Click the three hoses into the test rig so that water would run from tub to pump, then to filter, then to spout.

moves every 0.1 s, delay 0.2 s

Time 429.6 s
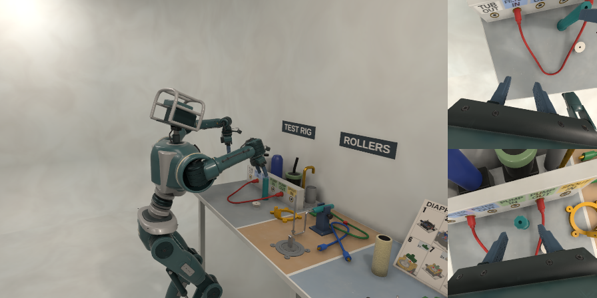C513 R566635670537591520546500411063e543575585 L512613701509599505507504400046e437572724

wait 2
R503506502
R506513505
R509521507
R512525507
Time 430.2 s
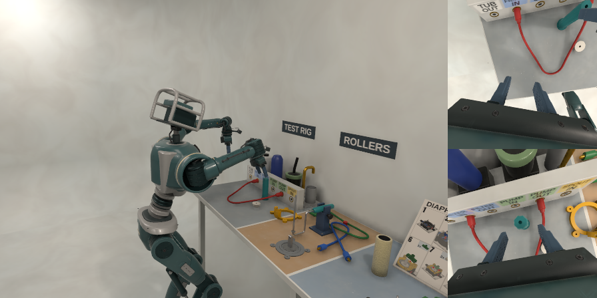C513 R566636671537591520546501411063e543577586 L512613701509599505507504400046e437572724

R512527507
R511526506
R509521505
R506516503
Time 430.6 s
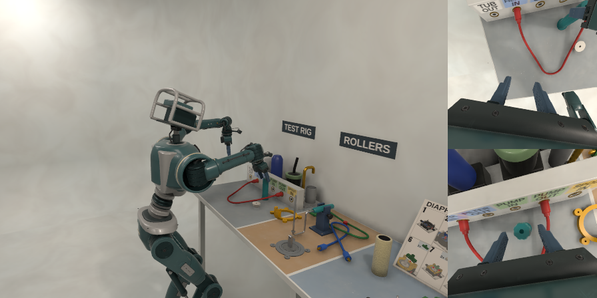C513 R571647674537591519546500411063e542584590 L512613701509599505507504400046e437572724

R503508501
R501502501
hold
R500500500500500500460
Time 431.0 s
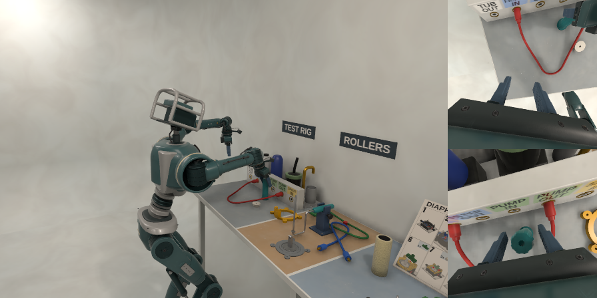C513 R574653675537591520546500411063e542587592 L512613701509599505507504400046e437572724

R500500500500500500460
R500500500500500500460
R500500500500500500460
R500500500500500500460
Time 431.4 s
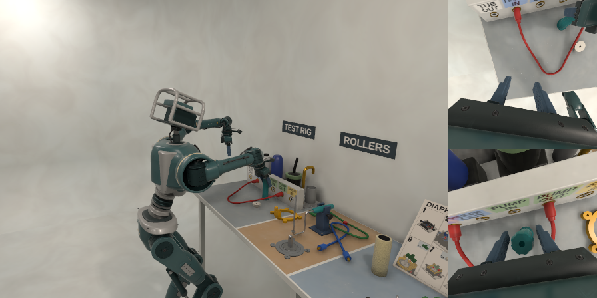C513 R574653675537591520546500411046e542587592 L512613701509599505507504400046e437572724

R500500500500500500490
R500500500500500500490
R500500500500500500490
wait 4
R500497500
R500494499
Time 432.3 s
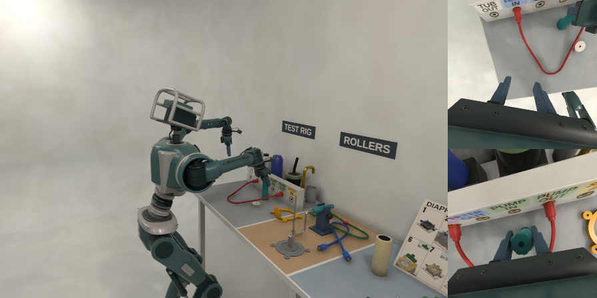C513 R574653675537591520546500411036e542587592 L512613701509599505507504400046e437572724

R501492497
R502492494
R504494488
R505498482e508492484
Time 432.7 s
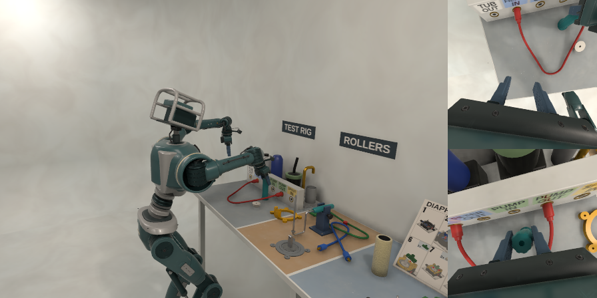C513 R574650674538591520546500411037e542585590 L512613701509599505507504400046e437572724

R506500480e508492483
R505502483
R503505490
R501509495
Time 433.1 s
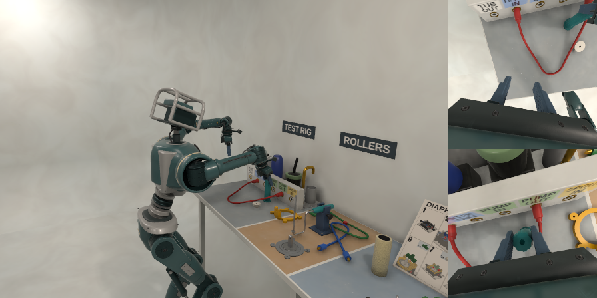C513 R576649666538590520546501411035e546583583 L512613701509599505507504400046e437572724

R501511497
R501513498
L501501500
hold
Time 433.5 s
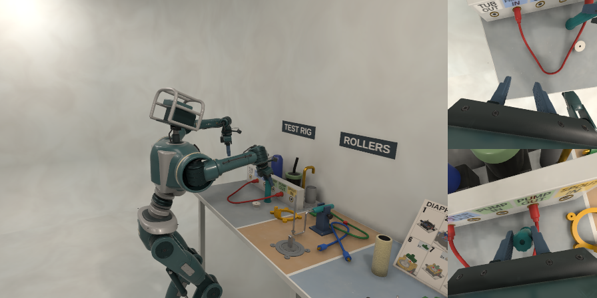C513 R577649666538590521546502411035e546583582 L512613701509599505507504400046e437572724

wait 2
R500514498498500500522
hold
R501510499
hold
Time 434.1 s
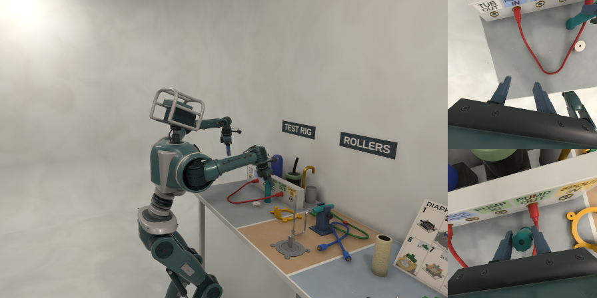C513 R576653665537591519546500411047e546584583 L512614701509599505507504400046e437572724

hold
hold
hold
hold
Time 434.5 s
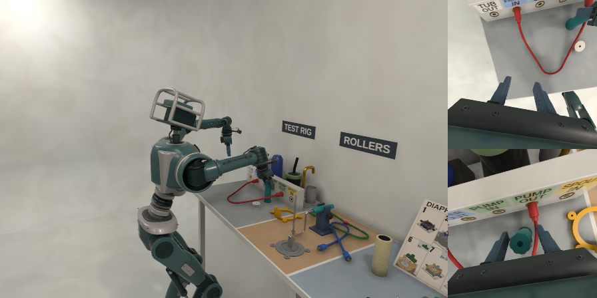C513 R577652665538591519546500411057e546584583 L512613701509599505507504400046e437572724

R499498500
R497493499
R494486497
R491478495
R489472492500500501497
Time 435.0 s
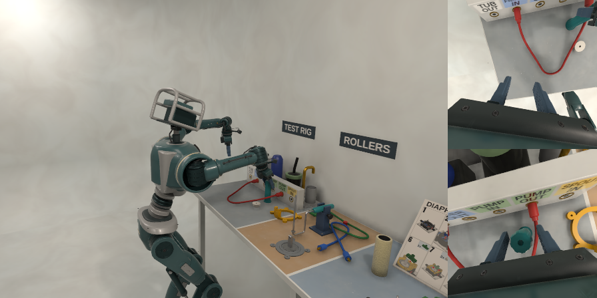C513 R576650665538591519546500411057e546582582 L512613701509599505507504400046e437572724

R488470490 L499499501500500501500
R489470482500502500492 L498498504500501502500
R489471471500504500500 L497497507500503503500
R490471460499505501500 L495496511500504504500
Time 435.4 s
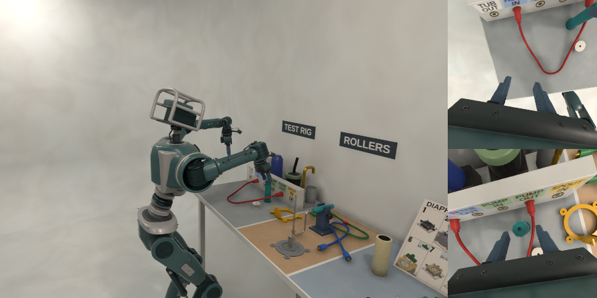C513 R571638661537591520546501411050e547574575 L512613701508600505507504400046e437572724

R491471452499506501500 L493495514501505504500
R491472447499507501500 L493495516501505505500
R491472445499507502500e494481452 L493495516501505506500
R491472446499507502497 L493495516501505506500e499497499
